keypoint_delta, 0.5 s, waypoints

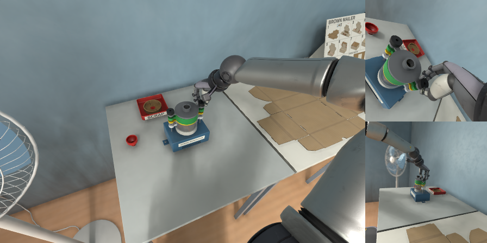R 66 410 465, 1 100 0, -56 0 83, 14, tips 2 26 102, 21 49 104, 5 56 105, -8 36 47. Base. Head -22 48. Camera 580, 0 74 67, 100 0 0

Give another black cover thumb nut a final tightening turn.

R503499501477501511521500495t521546465i495476487m499472483r500501499 E501500
